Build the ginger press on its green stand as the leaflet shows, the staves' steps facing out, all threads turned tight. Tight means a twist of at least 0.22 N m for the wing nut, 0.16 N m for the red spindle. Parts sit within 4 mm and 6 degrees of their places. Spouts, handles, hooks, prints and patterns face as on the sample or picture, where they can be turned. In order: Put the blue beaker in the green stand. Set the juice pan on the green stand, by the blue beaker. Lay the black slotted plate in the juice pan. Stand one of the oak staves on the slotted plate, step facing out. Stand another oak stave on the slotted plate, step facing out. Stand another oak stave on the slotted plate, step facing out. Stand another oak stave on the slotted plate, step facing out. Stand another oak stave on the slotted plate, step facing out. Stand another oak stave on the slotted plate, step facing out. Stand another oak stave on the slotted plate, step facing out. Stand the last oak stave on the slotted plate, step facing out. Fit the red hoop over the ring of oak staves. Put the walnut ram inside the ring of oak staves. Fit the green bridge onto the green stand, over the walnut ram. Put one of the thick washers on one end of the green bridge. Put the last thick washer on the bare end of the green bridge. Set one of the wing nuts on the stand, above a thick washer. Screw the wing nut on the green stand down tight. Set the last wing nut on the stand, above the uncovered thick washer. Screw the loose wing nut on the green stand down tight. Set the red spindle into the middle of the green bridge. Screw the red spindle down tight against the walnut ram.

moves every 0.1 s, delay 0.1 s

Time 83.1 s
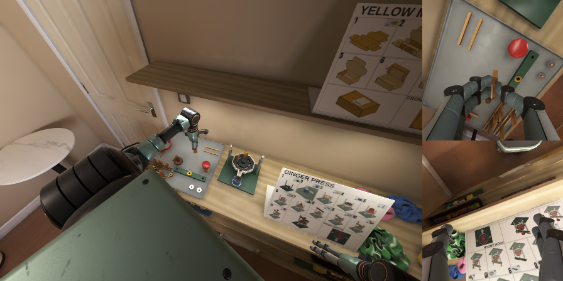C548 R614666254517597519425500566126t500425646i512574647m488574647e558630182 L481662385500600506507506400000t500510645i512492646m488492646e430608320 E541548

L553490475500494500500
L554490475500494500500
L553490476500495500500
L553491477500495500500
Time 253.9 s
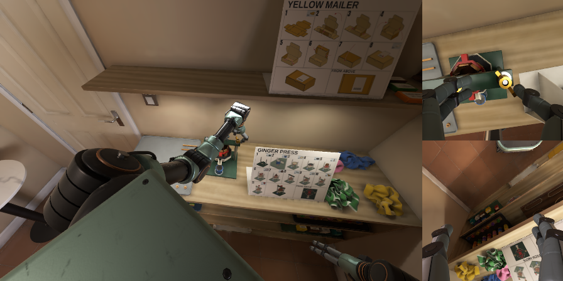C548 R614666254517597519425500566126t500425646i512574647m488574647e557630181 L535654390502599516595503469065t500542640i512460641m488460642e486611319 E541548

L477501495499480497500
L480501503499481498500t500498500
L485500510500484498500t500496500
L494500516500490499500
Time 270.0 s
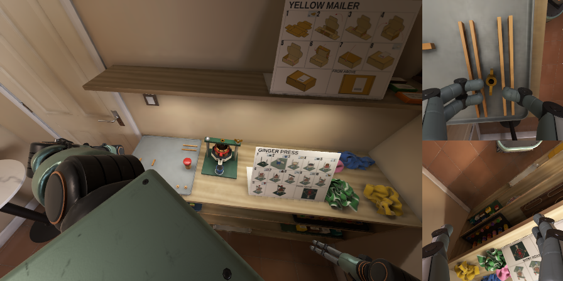C548 R614666254517597519425500566126t500425646i512574647m488574647e558630182 L382699358500600500474500403026t500522629i512479631m488479631e395581306 E541548

hold
hold
L501499499
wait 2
L501499498
L501500498
L500502499
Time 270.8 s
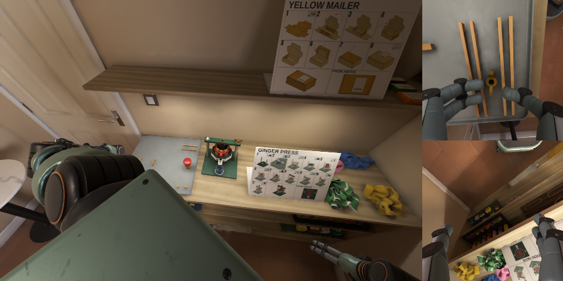C548 R614666254517597519425500566126t500425646i512574647m488574647e558630182 L382699358500600500474500403026t500522629i512479631m488479631e395581306 E541548

L500504499
L500505499
L500505498
L500505499
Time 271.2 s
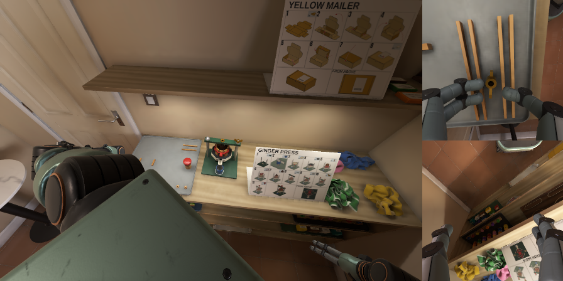C548 R614666254517597519425500566126t500425646i512574647m488574647e558630182 L382701358500600500474500403026t500522629i512479631m488479631e396584305 E541548

L500505499
L501505499
L500505499
L500505499
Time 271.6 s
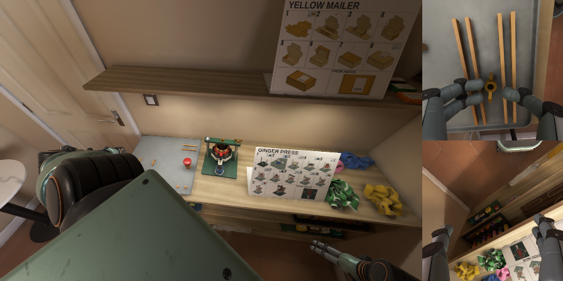C548 R614666254517597519425500566126t500425646i512574647m488574647e558630182 L382703358500600500474500403026t500522629i512479631m488479631e397588304 E541548

L500505499
L500504499
L501504499
L501503498
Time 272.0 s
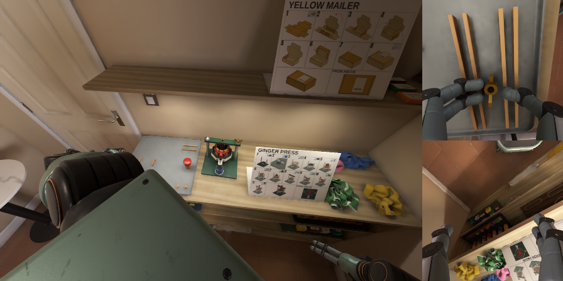C548 R614666254517597519425500566126t500425646i512574647m488574647e558630182 L382706358500600500474500403026t500522629i512479631m488479631e399591304 E541548

L500499499i500499500
L500498499
hold
hold
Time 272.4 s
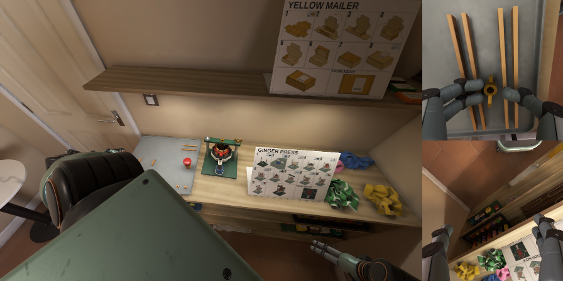C548 R614666254517597519425500566126t500425646i512574647m488574647e558630182 L382706358500600500474500403026t500522629i512479631m488479630e399591304 E541548

hold
hold
L501499498t500495500i500505500m500505500
hold
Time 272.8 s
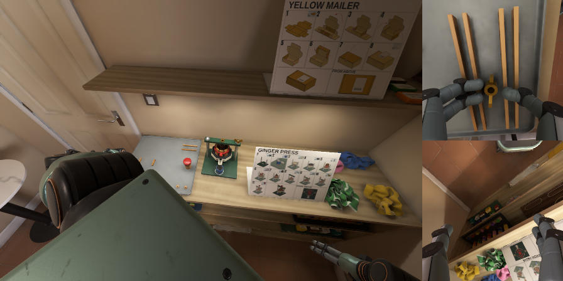C548 R614666254517597519425500566126t500425646i512574647m488574647e558630182 L382706358500600500474500403026t500522629i512479630m488479630e399591304 E541548

hold
Lt500497500i500505500m500505500
Lt500498500i500505500m500505500
L500499499t500497500i500505500m500505500
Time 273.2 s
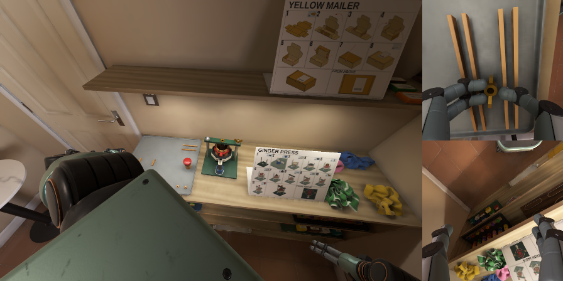C548 R614666254517597519425500566126t500425646i512574647m488574647e558630182 L382706358500600500474500403015t500517629i512485630m488485630e399591304 E541548

Lt500497500i500505500m500505500
Lt500501500i500501500m500501500
Lt500499499i500501499m500501499
Lt500497498i500503498m500503498
Lt500495498i500503498m500503498
Lt500496498
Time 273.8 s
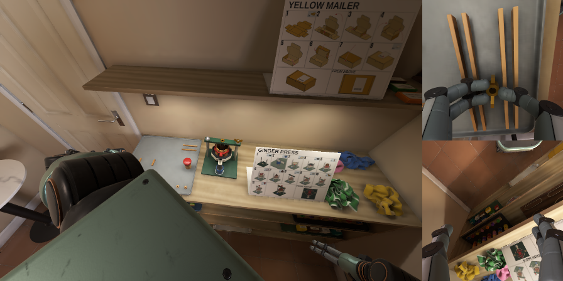C548 R614666254517597519425500566126t500425646i512574647m488574647e558630182 L382706358500600500474500403012t500516629i512488631m488488631e399591304 E541548

Lt500495498i500505498m500505498
L500500499
Lt500495498
hold
